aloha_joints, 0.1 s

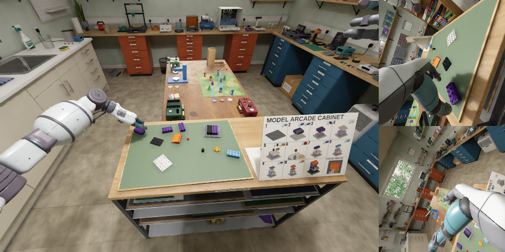R joints 26 60 38 136 -111 83 -54, 519 -417 617, 72 69 -12, 61 -70 -38, 119, tips 21 -14 152, 30 130 154, 6 130 155. L joints 66 41 -54 67 106 -73 -116, 800 246 68, 42 -24 -88, 45 89 -2, 52, tips 22 -9 153, 22 -107 154, 8 -55 93. Torso joints 546. Camera 141 -6 670, 72 -5 -69, -7 -100 0
[1.160, 0.707, -0.940, 1.171, 1.851, -1.269, -2.018, 0.43, 0.022, -0.009, 0.153, 0.022, -0.107, 0.154, 0.008, -0.055, 0.093, 0.452, 1.053, 0.655, 2.373, -1.931, 1.445, -0.950, 1.00, 0.021, -0.014, 0.152, 0.030, 0.130, 0.154, 0.006, 0.130, 0.155, 0.546]

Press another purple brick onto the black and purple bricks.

[1.158, 0.700, -0.936, 1.145, 1.856, -1.288, -2.070, 0.44, 0.022, -0.008, 0.153, 0.022, -0.107, 0.154, 0.008, -0.055, 0.093, 0.451, 1.052, 0.655, 2.373, -1.931, 1.445, -0.950, 1.00, 0.021, -0.014, 0.152, 0.030, 0.130, 0.154, 0.006, 0.130, 0.155, 0.546]
